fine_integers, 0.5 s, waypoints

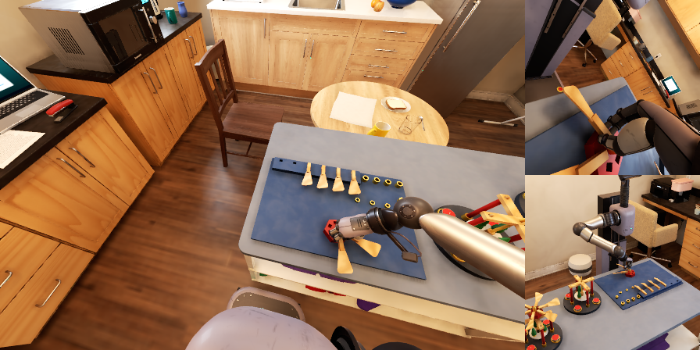R 349 -169 48, 7 2 -100, -21 98 1, 6, tips 13 30 104, 19 49 105, 5 49 104, -9 36 47. Base. Camera 122 14 605, 58 14 -81, 23 -97 0
34882,-16925,4782,-3236,30541,266,647,1341,3010,10444,1860,4930,10501,487,4904,10435,-861,3638,4674,0,0,0

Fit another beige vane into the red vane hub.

35329,-17914,4745,-9907,29125,540,0,1637,5237,9462,1771,3756,10056,452,4098,10096,-860,3647,4677,-5,-17,0
